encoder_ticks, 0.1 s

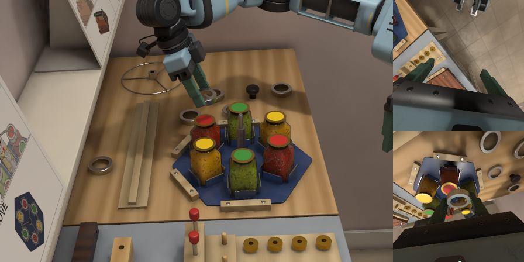R joints -27 103 60 77 113 -109 -127, 413 -554 144, -23 29 -93, -79 -61 0, 53. L joints 143 7 -85 88 -66 98 -96, 431 -32 252, 0 0 -100, 0 100 0, 110. Torso joints 390. Base. Camera 1119 285 805, -52 -64 -57, -74 66 -6
1744,3215,2726,2920,3339,805,607,53,3675,2132,1080,3049,1303,3167,951,110,390,0,0,2048

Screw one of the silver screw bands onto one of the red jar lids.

1731,3266,2713,2931,3317,784,410,44,3675,2133,1080,3049,1302,3167,951,110,390,0,0,2048
